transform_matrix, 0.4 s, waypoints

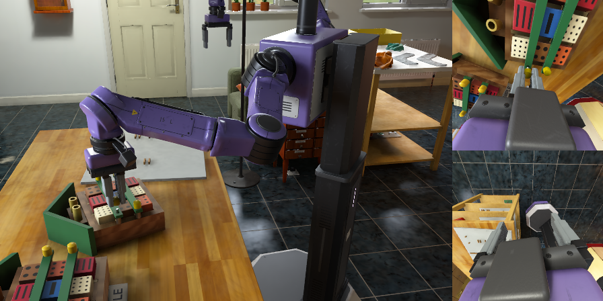R 528 -244 278, 0 0 -100, -62 -79 0, 94. L 202 702 118, 0 0 -100, -50 -86 0, 15. Base. Camera -405 1239 596, 47 -78 -42, -86 -52 0
right matrix: 0.786 -0.618 -0.001 0.528 -0.618 -0.786 0.002 -0.244 -0.002 -0.001 -1.000 0.278; gripper: 0.094
left matrix: 0.865 -0.502 -0.001 0.202 -0.502 -0.865 0.002 0.702 -0.002 -0.001 -1.000 0.118; gripper: 0.015
base: 0.000 0.000 0.000

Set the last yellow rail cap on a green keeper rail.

left matrix: 0.865 -0.502 0.000 0.202 -0.502 -0.865 0.002 0.701 -0.001 -0.002 -1.000 0.100; gripper: 0.000
